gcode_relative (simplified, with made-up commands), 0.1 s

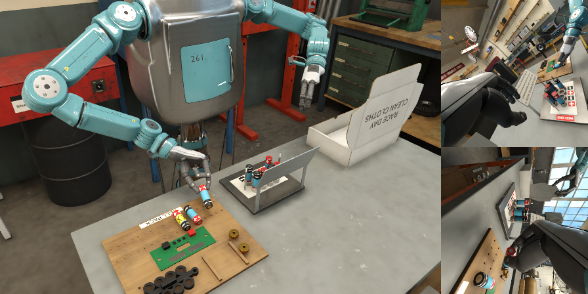R 385 -216 929, 72 -14 -68, 28 95 11, 7, tips 15 31 124, 16 62 125, 6 44 65. L 415 164 1084, 24 -31 -92, -56 73 -39, 30, tips 15 -24 124, 24 -69 125, 6 -69 125. Base. Camera 994 -622 1557, -66 51 -55, 61 79 0

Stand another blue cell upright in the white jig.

T1 G91 G1 X-2.1 Y8.4 Z5.8 A5.3 B2.8 C-4.4 S0.0
T1 M100 (thumb) 0.1 2.2 -1.1
T1 M100 (index) 0.3 -2.2 -1.1
T2 G91 G1 X0.0 Y0.0 Z0.0 A0.0 B0.0 C0.0 S30.0
